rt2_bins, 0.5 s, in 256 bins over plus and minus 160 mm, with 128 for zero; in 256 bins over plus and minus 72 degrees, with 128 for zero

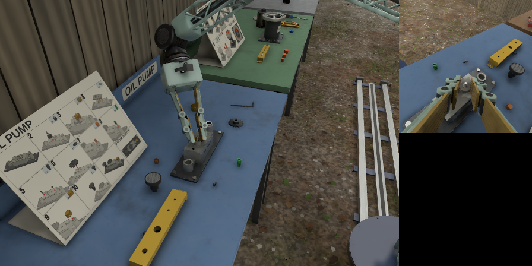R 878 285 85, -48 56 -68, 76 65 0, 24. Camera 581 1038 700, 28 -75 -60, -94 -35 -1

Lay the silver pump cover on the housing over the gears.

0 128 128 133 128 128 128 203
